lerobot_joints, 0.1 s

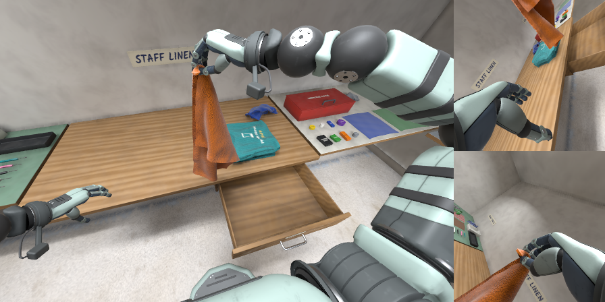R joints 144 53 73 113 24 -3 -51, 497 -58 1392, 48 51 -71, 48 52 71, 0, tips 15 39 102, 22 48 105, 3 48 105, -10 44 102. L joints 147 98 47 124 58 -8 -96, 420 321 1054, 15 -11 -98, -77 61 -18, 71, tips 12 2 104, 18 -81 106, 3 -81 105, -11 -81 102. Torso joints 797. Base. Head -15 48. Camera 129 -18 1529, 64 -17 -74, -26 -97 0
{"right_j1.pos": 144.4, "right_j2.pos": 52.8, "right_j3.pos": 73.1, "right_j4.pos": 112.6, "right_j5.pos": 24.3, "right_j6.pos": -3.4, "right_j7.pos": -51.4, "right_grip.pos": 0, "right_thumb_x.pos": 15.2, "right_thumb_y.pos": 39.2, "right_thumb_z.pos": 101.6, "right_index_x.pos": 22.4, "right_index_y.pos": 48.3, "right_index_z.pos": 105.0, "right_middle_x.pos": 3.3, "right_middle_y.pos": 47.9, "right_middle_z.pos": 105.0, "right_ring_x.pos": -10.1, "right_ring_y.pos": 43.8, "right_ring_z.pos": 102.0, "left_j1.pos": 147.3, "left_j2.pos": 98.3, "left_j3.pos": 46.6, "left_j4.pos": 123.6, "left_j5.pos": 57.8, "left_j6.pos": -8.4, "left_j7.pos": -96.3, "left_grip.pos": 87, "left_thumb_x.pos": 12.4, "left_thumb_y.pos": 2.2, "left_thumb_z.pos": 104.4, "left_index_x.pos": 17.7, "left_index_y.pos": -81.1, "left_index_z.pos": 105.6, "left_middle_x.pos": 3.2, "left_middle_y.pos": -80.7, "left_middle_z.pos": 105.3, "left_ring_x.pos": -10.8, "left_ring_y.pos": -81.1, "left_ring_z.pos": 102.2, "t1.pos": 797.1, "forward.pos": 0.0, "left.pos": 0.0, "turn_left.pos": 0.0, "pan.pos": -15.1, "tilt.pos": 48.0}

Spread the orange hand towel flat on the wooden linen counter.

{"right_j1.pos": 144.4, "right_j2.pos": 53.0, "right_j3.pos": 73.1, "right_j4.pos": 112.7, "right_j5.pos": 24.3, "right_j6.pos": -3.5, "right_j7.pos": -51.5, "right_grip.pos": 0, "right_thumb_x.pos": 16.6, "right_thumb_y.pos": 58.3, "right_thumb_z.pos": 91.4, "right_index_x.pos": 17.2, "right_index_y.pos": 33.1, "right_index_z.pos": 98.0, "right_middle_x.pos": 3.4, "right_middle_y.pos": 41.2, "right_middle_z.pos": 101.6, "right_ring_x.pos": -10.1, "right_ring_y.pos": 43.7, "right_ring_z.pos": 102.0, "left_j1.pos": 147.3, "left_j2.pos": 98.2, "left_j3.pos": 46.6, "left_j4.pos": 123.7, "left_j5.pos": 57.8, "left_j6.pos": -8.3, "left_j7.pos": -96.2, "left_grip.pos": 87, "left_thumb_x.pos": 12.5, "left_thumb_y.pos": 2.1, "left_thumb_z.pos": 104.4, "left_index_x.pos": 17.7, "left_index_y.pos": -80.7, "left_index_z.pos": 105.6, "left_middle_x.pos": 3.3, "left_middle_y.pos": -81.0, "left_middle_z.pos": 105.2, "left_ring_x.pos": -10.8, "left_ring_y.pos": -81.1, "left_ring_z.pos": 102.2, "t1.pos": 797.2, "forward.pos": 0.0, "left.pos": 53.2, "turn_left.pos": 0.0, "pan.pos": -15.1, "tilt.pos": 47.9}
